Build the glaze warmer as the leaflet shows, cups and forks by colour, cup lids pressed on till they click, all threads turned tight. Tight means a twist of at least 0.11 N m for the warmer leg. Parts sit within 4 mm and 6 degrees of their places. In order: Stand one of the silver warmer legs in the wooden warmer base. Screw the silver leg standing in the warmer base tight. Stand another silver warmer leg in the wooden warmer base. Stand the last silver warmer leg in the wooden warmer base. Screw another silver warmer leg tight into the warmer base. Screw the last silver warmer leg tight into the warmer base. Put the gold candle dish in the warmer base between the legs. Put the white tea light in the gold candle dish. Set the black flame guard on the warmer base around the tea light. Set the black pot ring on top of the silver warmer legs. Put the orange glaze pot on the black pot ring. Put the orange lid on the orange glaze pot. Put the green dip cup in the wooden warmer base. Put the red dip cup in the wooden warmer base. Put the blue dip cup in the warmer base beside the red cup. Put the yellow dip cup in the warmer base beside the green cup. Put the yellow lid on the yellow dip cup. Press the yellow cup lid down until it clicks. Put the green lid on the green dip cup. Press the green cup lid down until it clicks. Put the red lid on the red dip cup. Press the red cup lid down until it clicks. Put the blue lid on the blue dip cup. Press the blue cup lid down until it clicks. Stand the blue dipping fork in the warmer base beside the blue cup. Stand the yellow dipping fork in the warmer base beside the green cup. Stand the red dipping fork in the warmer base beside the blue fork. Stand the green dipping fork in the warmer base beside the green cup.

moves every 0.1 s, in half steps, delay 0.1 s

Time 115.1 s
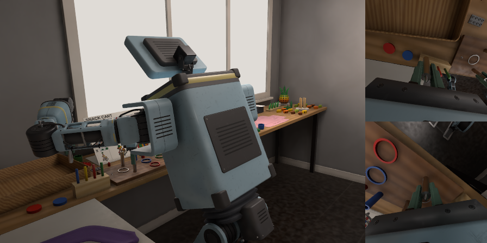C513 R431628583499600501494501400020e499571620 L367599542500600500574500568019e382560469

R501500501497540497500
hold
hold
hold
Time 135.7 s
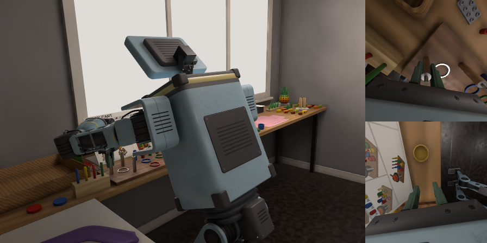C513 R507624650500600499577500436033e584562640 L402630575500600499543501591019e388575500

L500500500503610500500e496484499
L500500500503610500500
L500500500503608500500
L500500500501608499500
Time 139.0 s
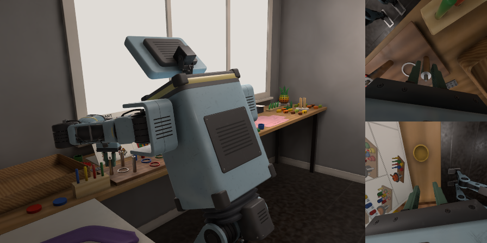C513 R507624650500600499577500436033e584562640 L402629575499600500401499513027e387565501

L500502500499476499500
L500502500499432499500e500500500
L501500499500402500500
L500498500500394500500
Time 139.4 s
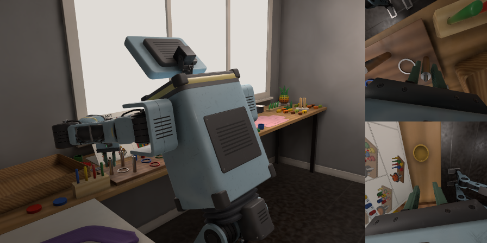C513 R507625650500600499577500436033e584562640 L402630575500600499402500479027e387566501

L500500500500392500500
L500502500500392500500e501504501
L500502500500392500500
L500498500500392500500
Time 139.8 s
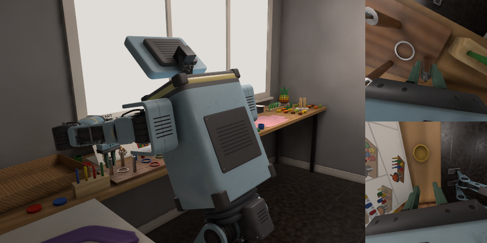C513 R507624650500600499577500436033e584562640 L402630575500600500448500414027e387567500

L500500500499392499500
L501500501497392500500e502504504
L501500501497392500500
L499500501500390500500
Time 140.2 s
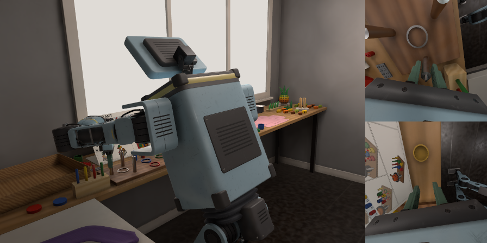C513 R507625650500600499577500436033e584562640 L402630576500600499527500404027e387569501

L500500500500390500500
L500500500500392500500e501504501
L500500500500392500500
L500500500499392499500
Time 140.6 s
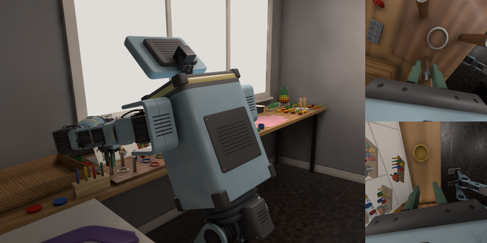C513 R507624650500600499577500436033e584562640 L402629576500600500589500455027e387571500

L500502500499392499500
L499500501500392500500e501506501
L500500500500392500500
L500498500500390500500
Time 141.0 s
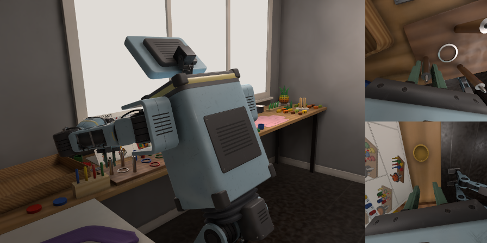C513 R507625650500600499577500436033e584562640 L402630576500600500594500535027e388573500

L500500500499392499500
L499500499499392499500e501508501
L499500499500392500500
L500500500500390500500
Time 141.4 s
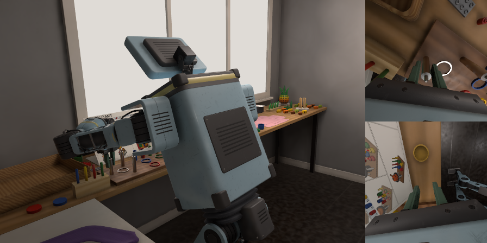C513 R507625650500600499577500436033e584562640 L402630575500600500538500592027e388575500

L500500500499392499500
L500500500499392499500e504508501
L500500500499392501500
L500500500499392501500
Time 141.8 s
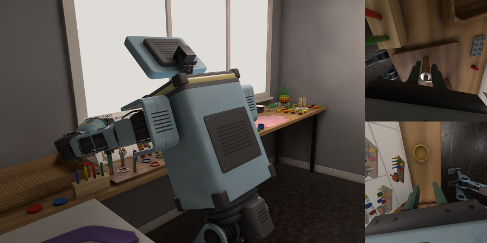C513 R507624650500600499577500436033e584562640 L402629576500600500458500591027e389578500

L501502499500416500500
L500500500500460500500
L500500500500490500500
L500500500
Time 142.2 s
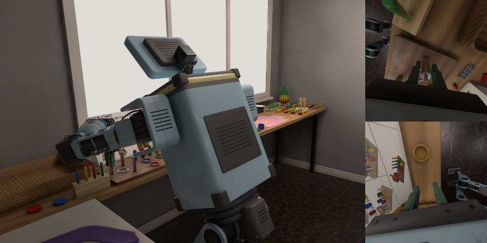C513 R507625650500600499577500436033e584562640 L402630575500600500420500561027e390580500

L500500500500500500485
hold
hold
hold
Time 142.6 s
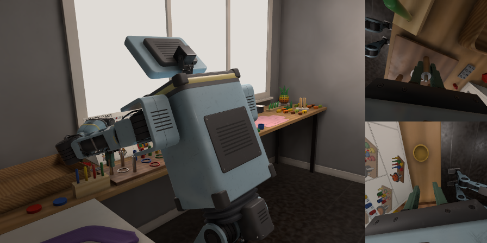C513 R507625650500600499577500436033e584562640 L402630575500600500420500560019e390580500

L499500499500526500500e496490499
L499500501500570500492
L499500501500598500500
L499500501501606501500
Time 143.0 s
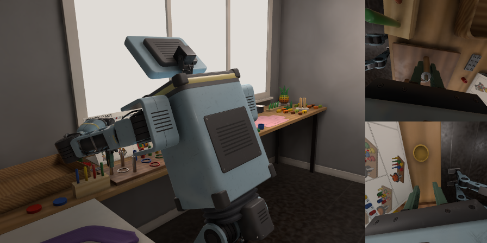C513 R507625650500600499577500436033e584562640 L402630575500600499445500584019e389579500

L499500501501608501500e494482500
L499500501500608500500
L499500501500610500500
L500500500503610500500
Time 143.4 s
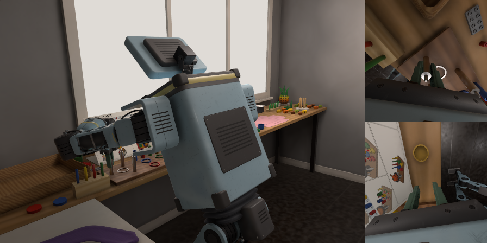C513 R507625650500600499577500436033e584562640 L402630576500600499524501597019e389576500

L500500500503608500500e496484499
L500500500500608500500
L500500500500608500500
L500500500501608499500
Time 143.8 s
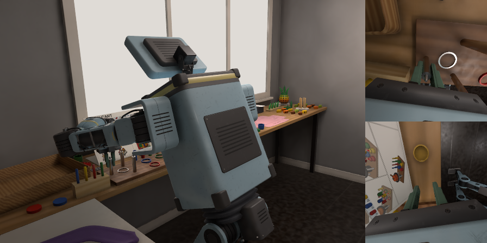C513 R507624650500600499577500436033e584562640 L402630576500600499588501548019e388573500

L500500500501610499500e497488500
L500500500501610499500
L500500500501608499500
L500500500501608499500
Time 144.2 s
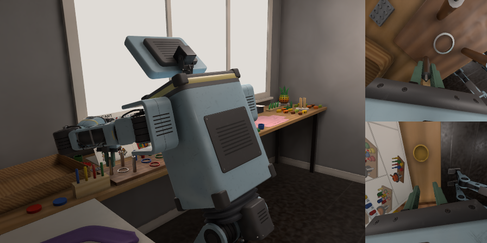C513 R507625650500600499577500436033e584562640 L402630576499600499595500469019e388571501

L500500500501608499500e497488500
L500500500501608499500
L500500500501610499500
L500500500501610499500e499490499
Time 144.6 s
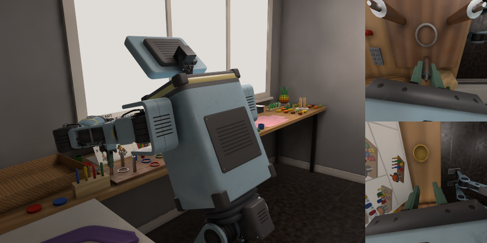C513 R507625650500600499577500436033e584562640 L402630576499600499542500409019e387569501

L500500500501608499500
L500500500501608499500
L500500500501608499500
L500498500501610499500e497490500
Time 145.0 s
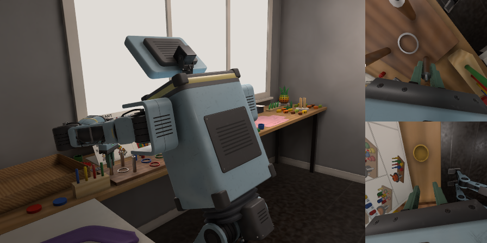C513 R507625650500600499577500436033e584562640 L402630575499600500462499408019e387568501

L500498500501610499500
L500498500501608499500
L500498500501608499500e499490499
L500498500501608499500
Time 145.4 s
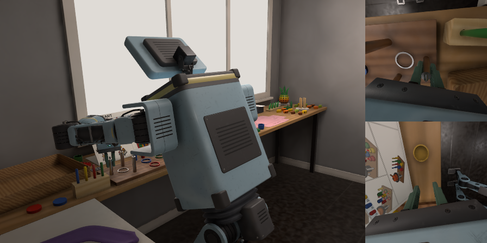C513 R507625650500600499577500436033e584562640 L402630575499600500406499466019e387566501

L500498500500584500500
L500498500500542500500
hold
hold
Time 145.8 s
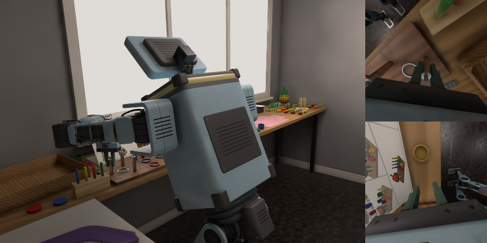C513 R507625650500600499577500436033e584562640 L402630575499600500401499514019e387565501

L500498500500500500510
L500498500500500500508
hold
hold
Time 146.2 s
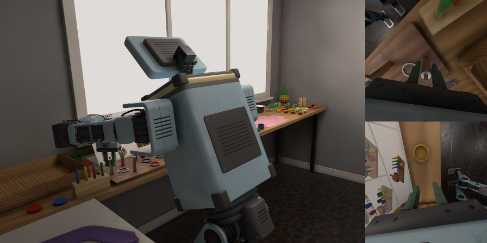C513 R507625650500600499577500436033e584562640 L402629575499600500401499514027e387565501

L501502499500492500500
L501502499500454500500
L500500500499412499500e500502500
L500500500499394499500
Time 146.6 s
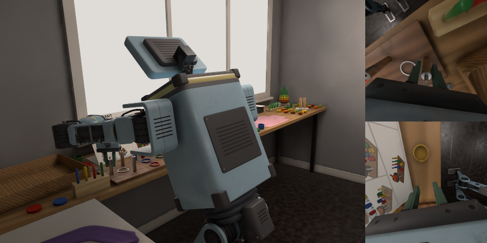C513 R507625650500600499577500436033e584562640 L402630575499600500400499490027e387566501

L500500500500392500500
L500500500500392500500
L500500500500392500500e500502500
L500500500499392501500
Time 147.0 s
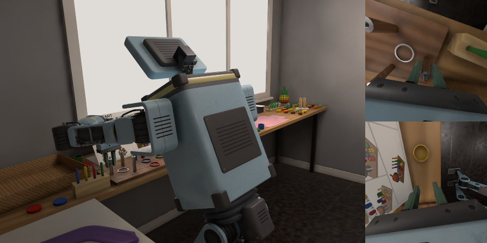C513 R507625650500600499577500436033e584563640 L402630575500600500439500421027e387567500

L500498503499392501500
L501500501500392500500
L500500500500390500500e501506499
L500500500499392499500
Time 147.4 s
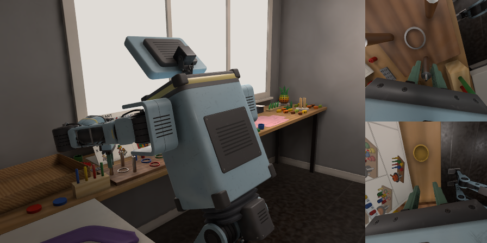C513 R507625650500600499577500436033e584563640 L402629576499600500517500401027e387569501

L499500501499392499500
L500502500500392500500
L500500500500392500500e500504500
L500500500500390500500
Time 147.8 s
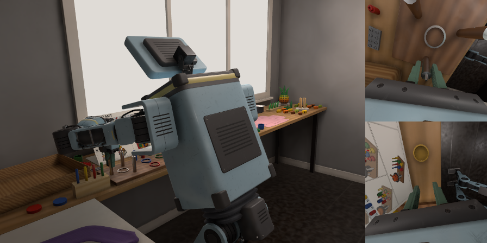C513 R507625650500600499577500436033e584562640 L402630576500600500583500445027e387571500

L499500501500390500500
L500500500499392499500
L499500499499392499500e501506501
L500500500500392500500
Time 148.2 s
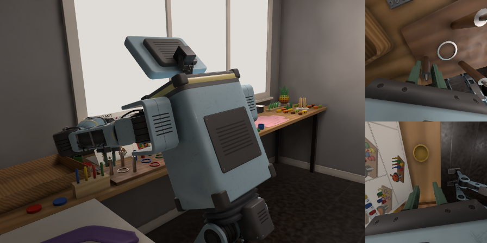C513 R507625650500600499577500436033e584562640 L402629576500600500597500524027e388573500

L500500500500392500500
L500500500499390499500
L499500499499390499500e503508500
L500500500500392500500
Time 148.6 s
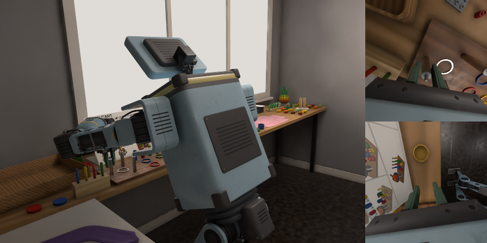C513 R507625650500600499577500436033e584562640 L402629576500600500548500588027e388575500

L500500500499392501500
L500500500499392499500
L500500500500392500500e501508499
L500500500500392500500
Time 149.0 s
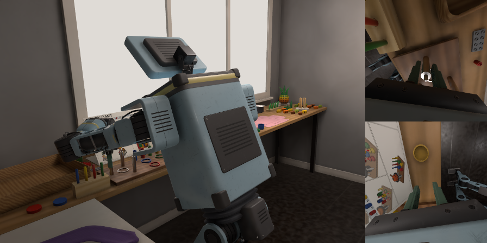C513 R507625650500600499577500436033e584562640 L402629576500600500468500595027e389578500

L500500500500400500500
L500500500500438500500
L500500500500478500500
hold
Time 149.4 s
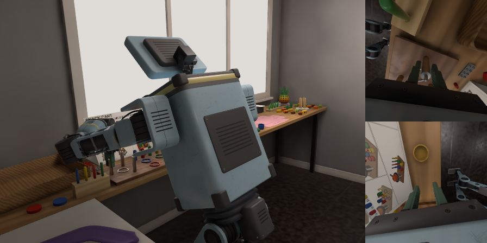C513 R507625650500600499577500436033e584562640 L402629575500600500421500562027e390580500

L500500500500500500485
hold
hold
hold
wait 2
